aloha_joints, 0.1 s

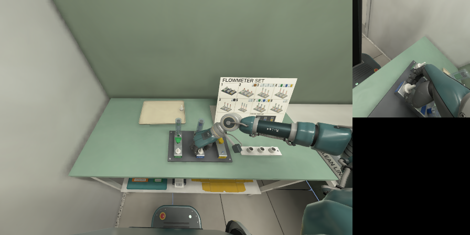R joints 83 60 -110 114 -69 45 117, 386 -118 911, -1 0 -100, -18 98 0, 26, tips 15 25 124, 24 66 125, 6 66 125, -10 42 56, -22 41 51. Torso joints 760. Base. Camera 130 -4 1477, 64 1 -77, 2 -100 0
[1.453, 1.053, -1.920, 1.989, -1.198, 0.793, 2.033, 0.27, 0.015, 0.025, 0.124, 0.024, 0.066, 0.125, 0.006, 0.066, 0.125, -0.010, 0.042, 0.056, -0.022, 0.041, 0.051, 0.760, 0.000, 0.000, 0.000]

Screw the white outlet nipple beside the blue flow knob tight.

[1.453, 1.058, -1.921, 1.997, -1.202, 0.790, 2.028, 0.34, 0.017, 0.023, 0.124, 0.024, 0.071, 0.125, 0.006, 0.071, 0.125, -0.010, 0.042, 0.058, -0.022, 0.041, 0.052, 0.760, 0.000, 0.000, 0.000]
